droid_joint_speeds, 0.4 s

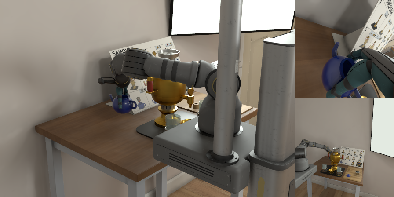R joints -40 79 -69 83 61 36 23, 606 -92 89, 0 0 -100, 61 -79 0, 79, tips 13 -9 104, 18 83 105, 3 84 105. Torso joints 566. Base. Camera -633 1056 730, 65 -68 -35, -73 -69 -1

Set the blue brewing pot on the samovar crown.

[0.02, -0.80, -0.02, 0.23, -0.05, 0.04, -1.11, 0.20, 0.000, 0.000, 0.000, 0.000, 0.000, 0.000, 0.000, 0.000, 0.000, 0.002, 0.000, 0.000, 0.000]
